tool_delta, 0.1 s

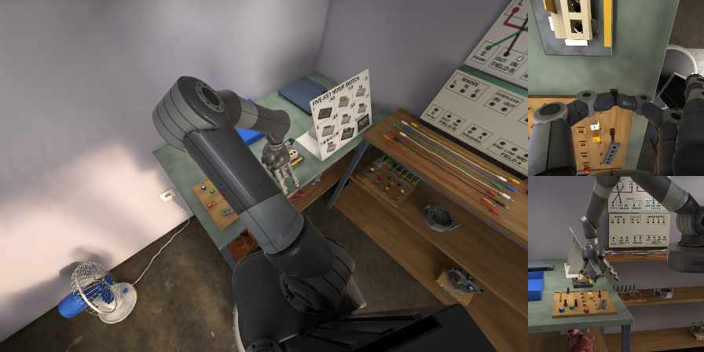R 53 770 536, 5 100 -7, 62 -9 -78, 1, tips 0 -14 157, 30 107 171, 0 10 159, -30 104 173. Camera 830, 0 82 57, 100 0 0

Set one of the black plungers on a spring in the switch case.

R543479488501501499499t500504498i500497502m500494496r500505496
